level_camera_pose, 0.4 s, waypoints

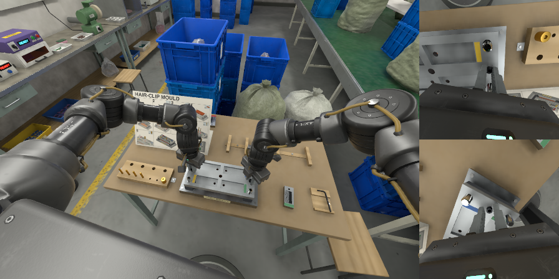R 175 657 342, 0 100 0, 51 0 -86, 20. L -77 657 395, 0 100 0, -88 0 48, 12. Base. Camera 755, 0 76 66, 100 0 0
R544664335500600500551500414020 L481664349500600500412500548012 B500500500

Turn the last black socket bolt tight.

R544664335500600500465500406000 L481664349500600500482500598000
